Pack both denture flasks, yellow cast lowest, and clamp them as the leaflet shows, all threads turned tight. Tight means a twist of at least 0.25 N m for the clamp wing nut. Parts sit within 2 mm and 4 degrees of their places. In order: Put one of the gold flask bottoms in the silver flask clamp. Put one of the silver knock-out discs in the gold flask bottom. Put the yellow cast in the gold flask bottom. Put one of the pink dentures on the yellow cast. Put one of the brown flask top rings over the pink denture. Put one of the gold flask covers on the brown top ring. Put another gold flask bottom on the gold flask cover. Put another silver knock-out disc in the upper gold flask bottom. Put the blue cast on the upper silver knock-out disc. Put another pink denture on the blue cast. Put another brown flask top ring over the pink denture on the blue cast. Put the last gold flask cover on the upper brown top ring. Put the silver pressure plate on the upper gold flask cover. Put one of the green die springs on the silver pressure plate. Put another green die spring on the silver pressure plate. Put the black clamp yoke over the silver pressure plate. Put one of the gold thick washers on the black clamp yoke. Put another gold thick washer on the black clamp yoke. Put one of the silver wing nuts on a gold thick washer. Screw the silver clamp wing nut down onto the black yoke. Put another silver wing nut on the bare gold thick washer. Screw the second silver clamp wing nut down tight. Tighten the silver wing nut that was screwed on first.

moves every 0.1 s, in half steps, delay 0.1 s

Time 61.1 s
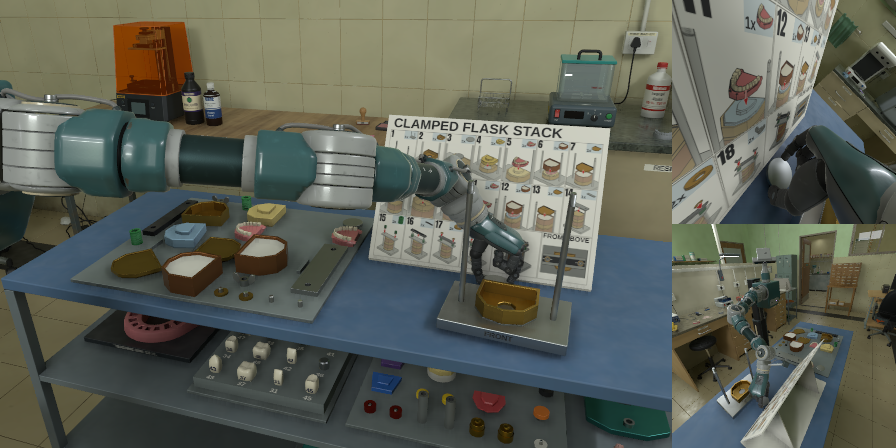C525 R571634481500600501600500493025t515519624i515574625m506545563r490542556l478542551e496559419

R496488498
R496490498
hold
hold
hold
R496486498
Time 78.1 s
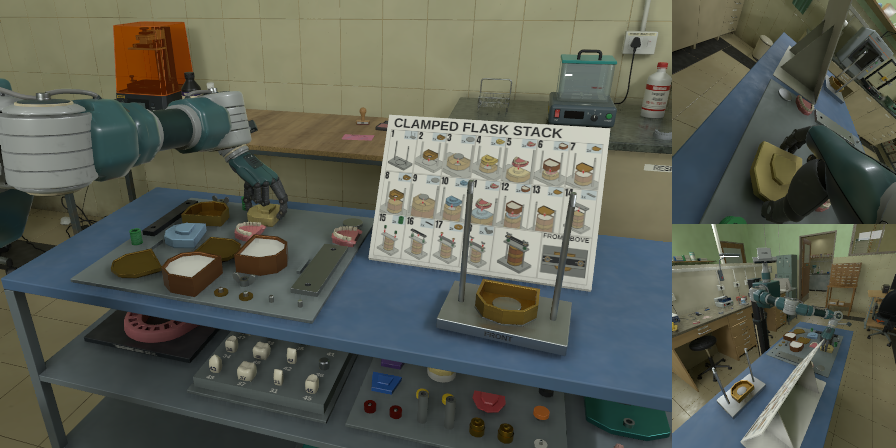C525 R455630558500600500588501452075t515500624i524588625m507592625r490540566l478539560e447561491

Rt501525499i499491500m500489499r500500497l501500497
Rt501534498i499487500m499485499
Ri499486499r500500497
Rt501531497i499484499m499484498r500500497l501500497
hold
Rr500500497
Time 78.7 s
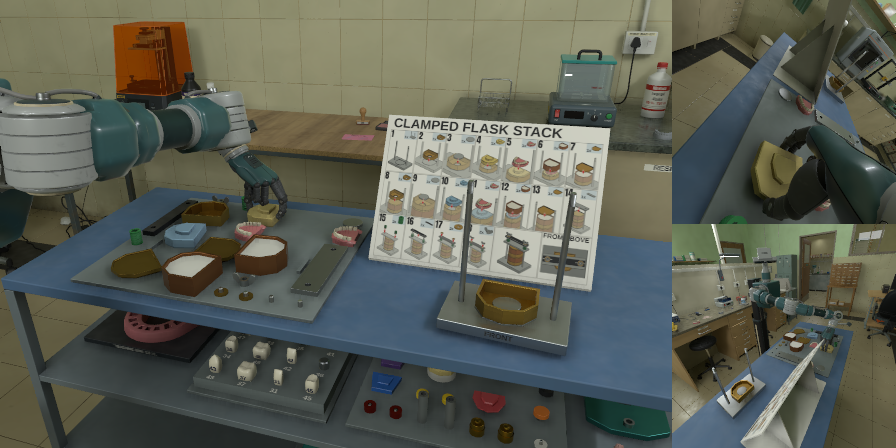C525 R455630558500600501588501452071t515504625i524588625m506591625r490540562l479539556e447561491

Rm500484498r500500497l500500498
hold
hold
R499476497r500501498l500501498
R499448497
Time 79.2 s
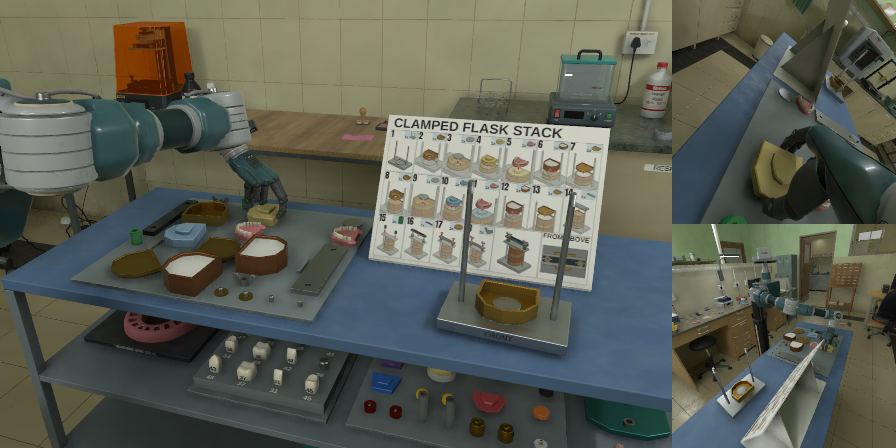C525 R455630558499600500588501452071t515504625i524587625m506591625r490540559l479539553e447561491

R506416492500498500500e526452492
R514404480498492499500e541442484
R540412459498484499500r500501499l500501499e574442462
R560430440500478500500e596454439
R575446427500474500500e601456424
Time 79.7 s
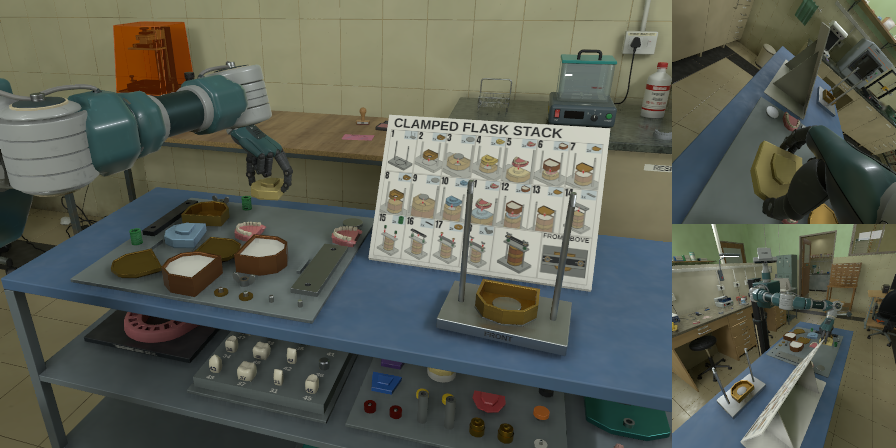C525 R460611553500600500591500459071t515504625i524587625m506591625r490541557l478541551e457550486

R576448425500472500500r499502499l500501500
R572452424497470501500
R573446426497472501500
R573450426498472499500
R575450427500472500500
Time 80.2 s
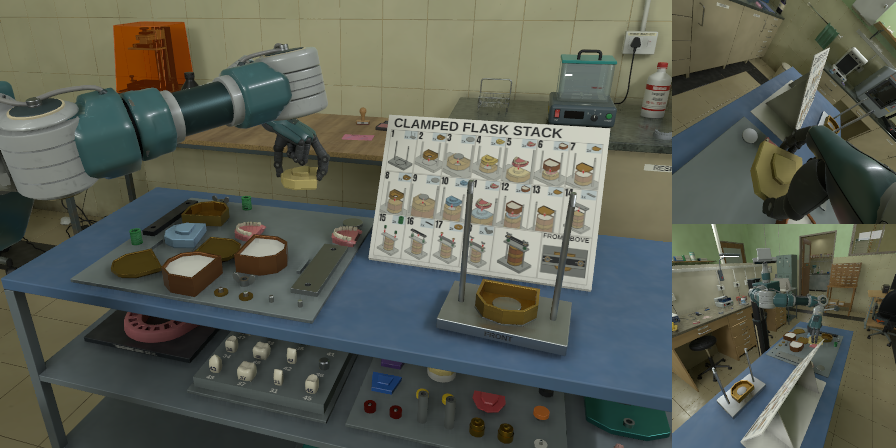C525 R480599534500600500598500482071t515504625i524587625m506591625r490543556l478542551e481540464

R574450424500472500500e553480388
R576448425500472500500
R573450426500472500500
R573450426499472502500
R574450424497472501500
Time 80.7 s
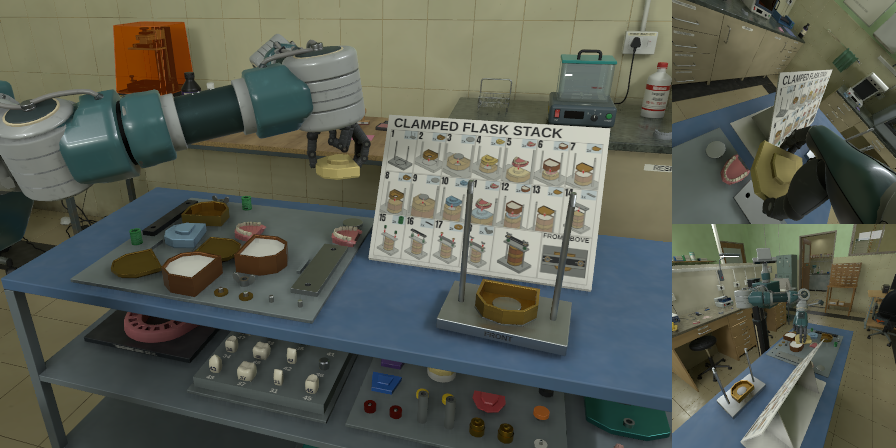C525 R499587516500600500600500507071t515504625i524587625m506591625r490543556l478542551e493537436

R574448424498472499500
R573450426500472500500
R573450426500472500500
R574450424500470500500
R574450424500470500500
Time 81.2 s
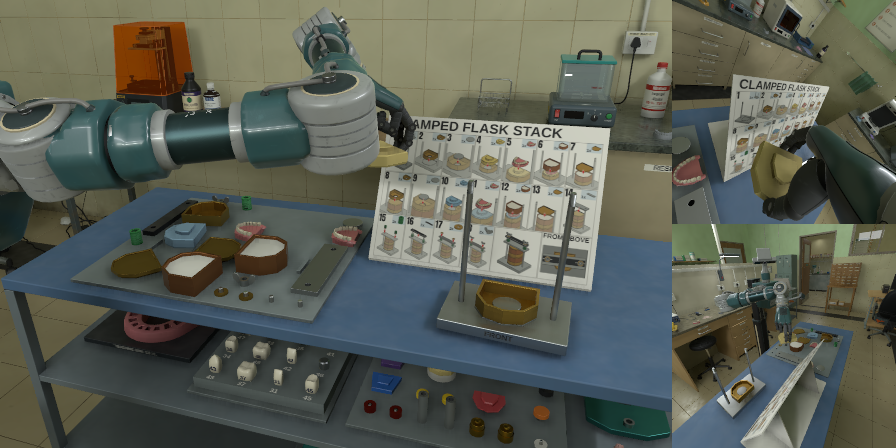C525 R518575497500600499595500532071t515504625i524587625m506591625r490543556l478542551e497541410

R574452424500470500500
R576456425500470500500
R576464423500470500500
R578474420501470498500
R579486418501470498500
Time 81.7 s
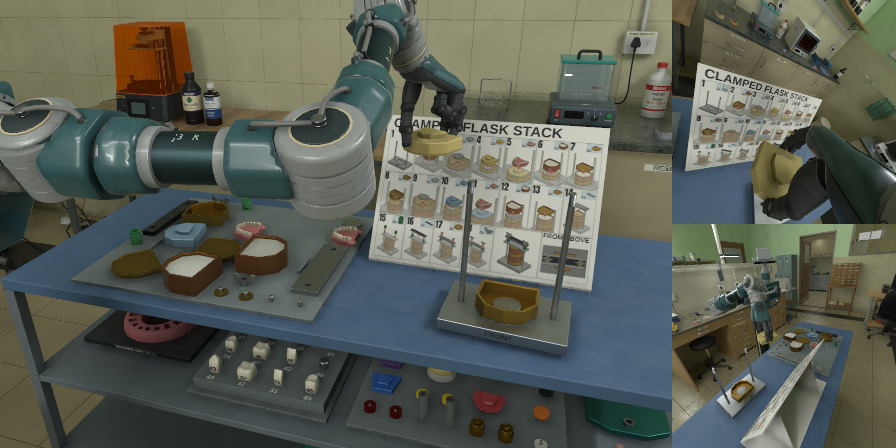C525 R538565478500600499584501555071t515504625i524587625m506591625r490543556l478542551e494547393

R579492418500468500500
R581496419500468500500
R580498421501468498500
R575512423501470498500
R564528431500472500500
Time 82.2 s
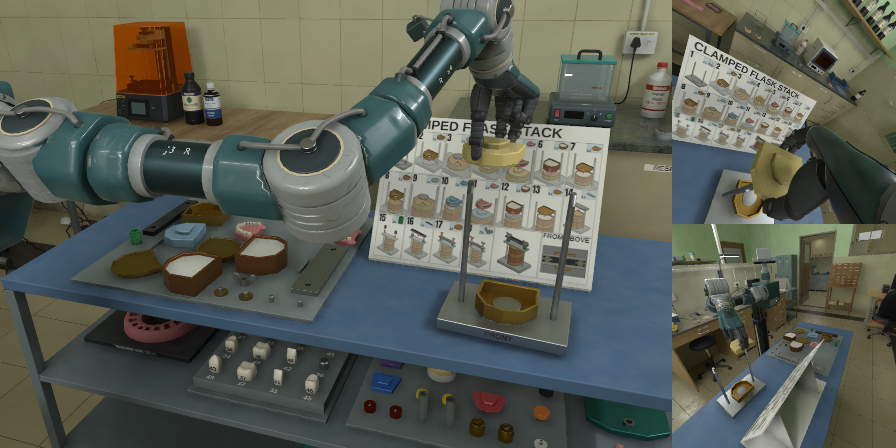C525 R559564458500600500566500575071t515504625i524587625m506591625r490543556l478542551e492550386

R542558454500482500500
R519582478501492498500
R502598492
R495600496e489526481
R495602497e492526485
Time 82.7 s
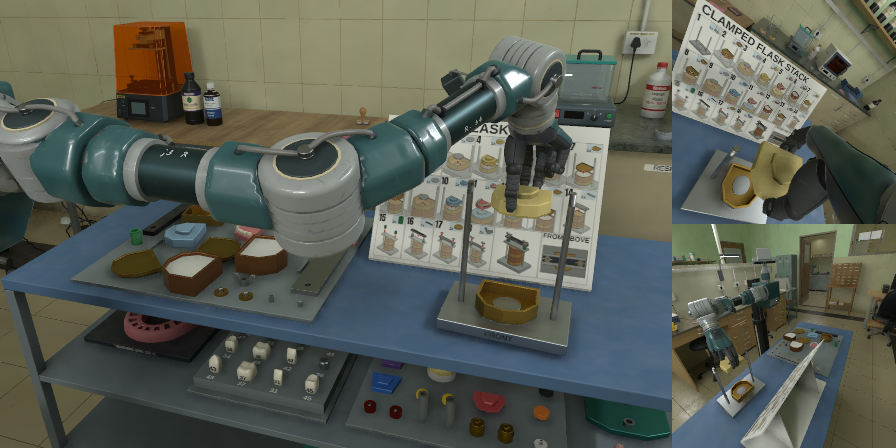C525 R567583450500600500557500582071t515504625i524587625m506591625r490543556l478542551e491552382

R497602501e494518490
R497604496e498504495
R497598496e498504499
R496584498
R496566498503500499500
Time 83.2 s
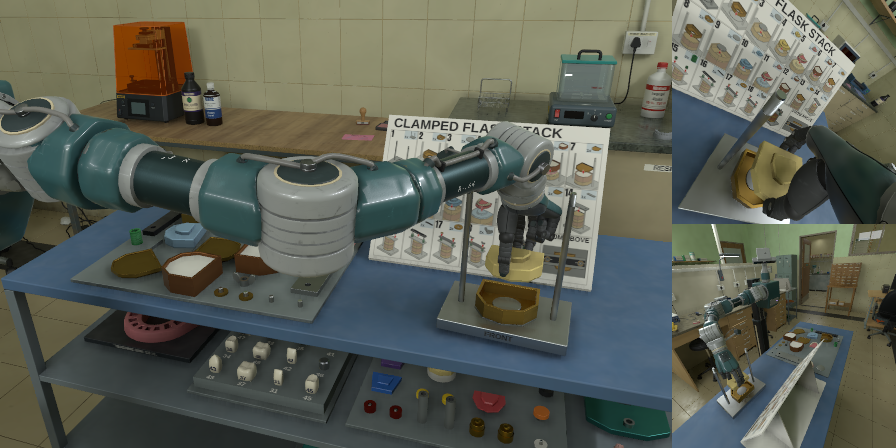C525 R567609450500600500557500582071t515504625i524587625m506591625r490543556l478542551e489556379

R496536500
R495510497
hold
hold
hold
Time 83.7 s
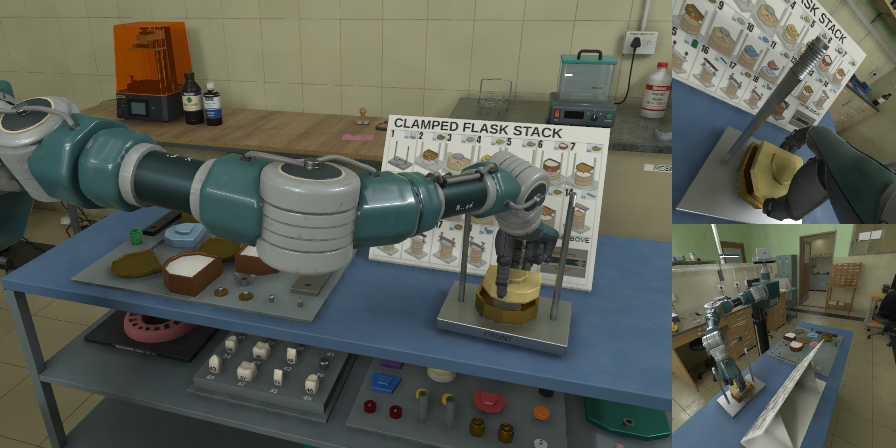C525 R567616450500600501557499582071t515504625i524587625m506591625r490543556l478542551e489556379

R496496500
Rt502531496i498484499
R492496503
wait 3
R494506499500498500500
R493516501
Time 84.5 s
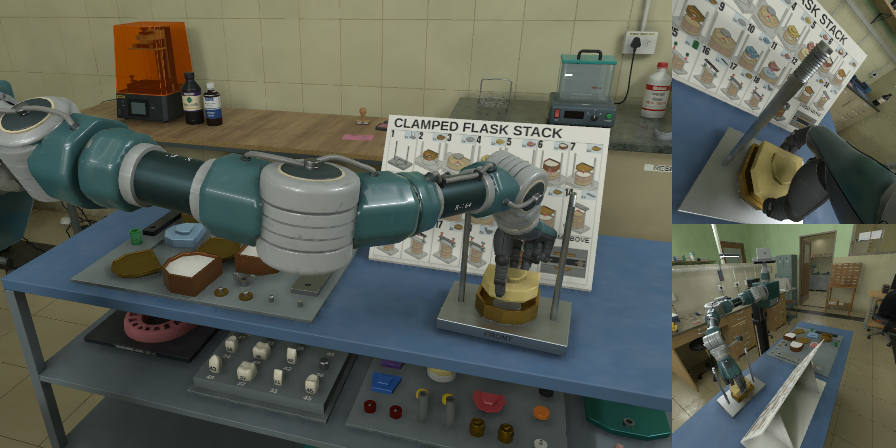C525 R567616450500600501557499582071t516504624i523588625m506591625r490543556l478542551e489556379

R494520499
R496516500
R496512498
R496506498
R495502497
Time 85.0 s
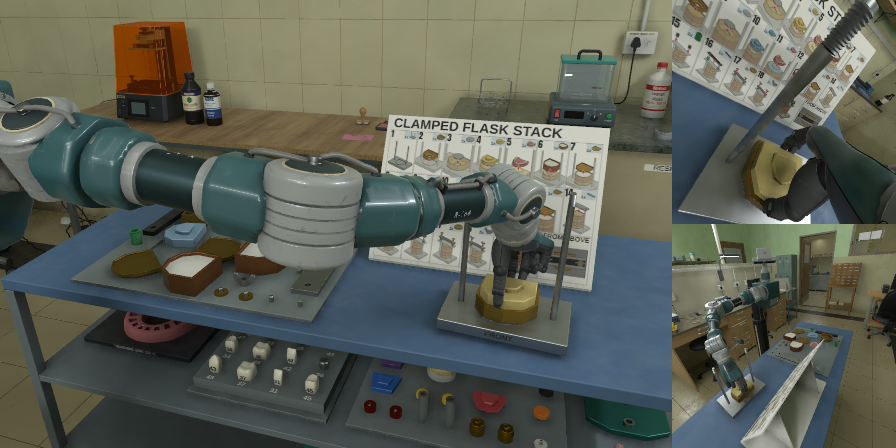C525 R566621450500600501556499583071t516504624i523588625m506591625r490543556l478542551e490556380

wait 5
R495496497
hold
hold
R495498497t500523499i499488500m500488499
Rt500508500i500496500m500496500
Rt500499500i500501500m500501500
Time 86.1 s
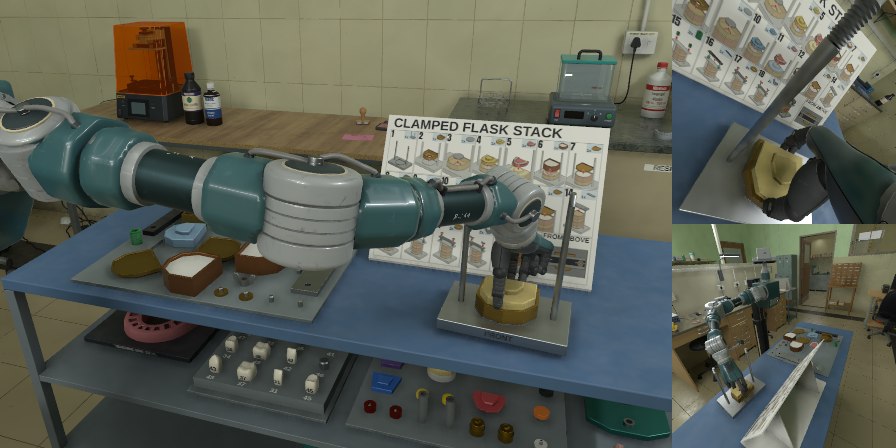C525 R566621450500600501556499583071t516504624i523588625m506591625r490543556l478542551e490556380

Rt500499500i500501500m500501500
Rt500498500i500502500m500502500
Rt500498500i500502500m500502500
Rt500494500i500506500m500506500r500499501l500499501
Rt500493500i500508500m500510500r500499502
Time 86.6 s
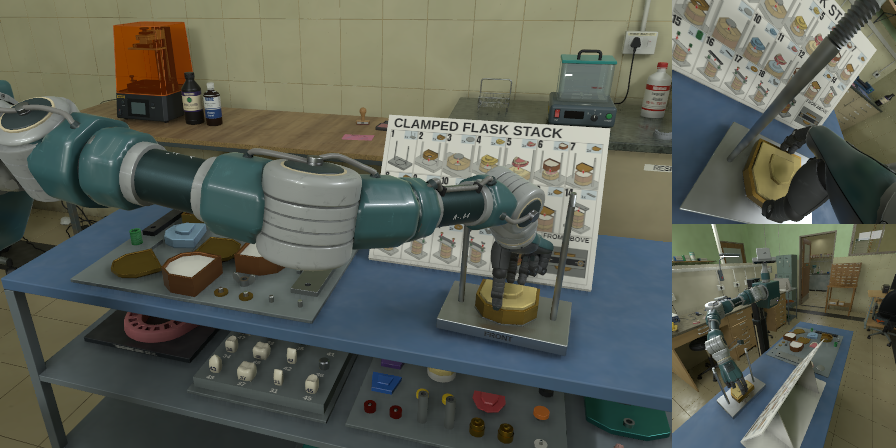C525 R566621450500600501556499583076t515501624i523590625m506593625r490543556l478542551e490556380

Rt500495500m500509500r500498506l501498505
Rm500502500r500499504l501499503
Rm500497500l501499506
Rm500496500r500498503
Rt500501500r500498503l500499504
